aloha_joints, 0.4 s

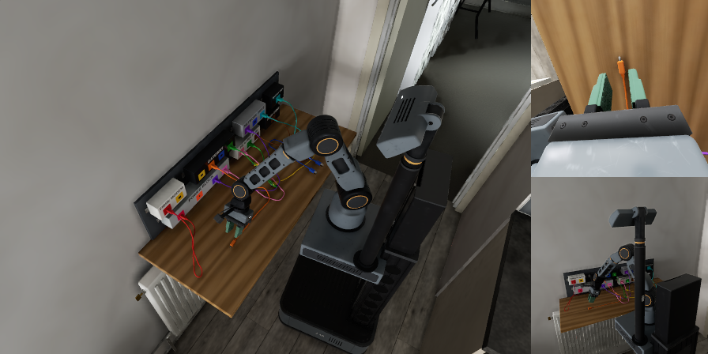R joints -29 20 117 38 33 -84, 420 269 979, 6 42 -91, 99 -14 0, 29. Torso joints 528. Base. Camera 34 859 2099, 26 -59 -76, -92 -40 0
[-0.500, 0.357, 2.041, 0.667, 0.577, -1.463, 0.31, 0.528, 0.000, 0.000, 0.000]

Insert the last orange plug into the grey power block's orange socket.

[-0.522, 0.383, 2.046, 0.707, 0.566, -1.554, 0.31, 0.528, 0.000, 0.000, 0.000]
